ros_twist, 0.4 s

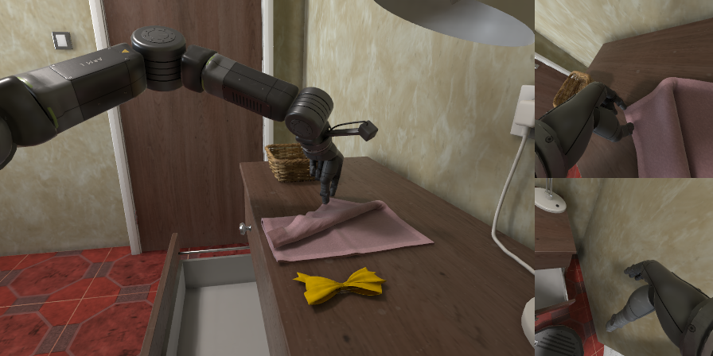R 364 65 1114, 0 0 -100, 100 0 0, 96, tips 15 -12 123, 21 106 124, 4 106 125, -13 107 122, -28 104 102. L 340 753 823, -1 3 -100, 15 -99 -3, 18, tips 15 -24 124, 15 -69 125, 6 -44 75, -10 -40 66, -21 -39 60. Camera 619 141 1088, -56 76 -32, 81 59 -1

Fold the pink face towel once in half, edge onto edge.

right_twist: {linear: {x: -0.001, y: -0.001, z: 0.000}, angular: {x: 0.00, y: 0.00, z: 0.00}}
right_gripper: {position: 0.096}
right_thumb: {thumb_x: 0.000, thumb_y: 0.000, thumb_z: 0.000}
right_index: {index_x: 0.000, index_y: 0.000, index_z: 0.000}
right_middle: {middle_x: 0.000, middle_y: 0.000, middle_z: 0.000}
right_ring: {ring_x: 0.000, ring_y: 0.000, ring_z: 0.000}
right_little: {little_x: 0.000, little_y: 0.000, little_z: 0.000}
left_twist: {linear: {x: 0.001, y: -0.004, z: -0.014}, angular: {x: 0.00, y: 0.00, z: 0.00}}
left_gripper: {position: 0.010}
left_thumb: {thumb_x: 0.000, thumb_y: -0.014, thumb_z: 0.002}
left_index: {index_x: 0.002, index_y: 0.018, index_z: 0.002}
left_middle: {middle_x: 0.000, middle_y: 0.000, middle_z: 0.000}
left_ring: {ring_x: 0.000, ring_y: 0.000, ring_z: 0.000}
left_little: {little_x: 0.000, little_y: 0.000, little_z: 0.000}
